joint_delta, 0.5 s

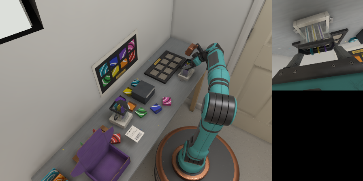R joints 126 -11 120 44 65 -87, -122 -494 104, 40 -52 -75, 82 56 5, 96. Base. Camera 519 373 1073, -18 -62 -77, -94 34 -5

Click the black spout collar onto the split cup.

R513490522542486450490 B500500500
